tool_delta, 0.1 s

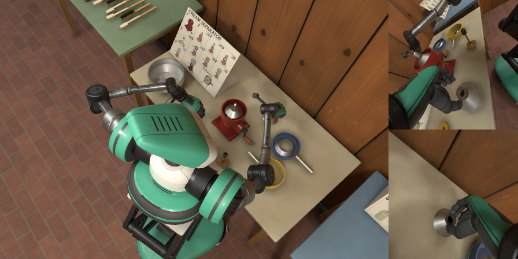R 430 1467 830, -1 100 0, 78 1 63, 28, tips 15 26 124, 22 69 126, 4 69 125, -13 64 122, -27 66 109. L 3 1392 779, 1 100 1, -94 1 35, 53, tips 15 -13 124, 21 -81 126, 4 -81 125, -13 -82 122, -27 -83 110. Base. Camera 1502, 1 89 45, 100 -1 0

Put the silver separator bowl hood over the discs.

R500500497501500500485t501515496i499492498m500495499r500499500l500499500 L500500500500500500501t500500500i500500500m500500500r500500500l500500500 B500500500
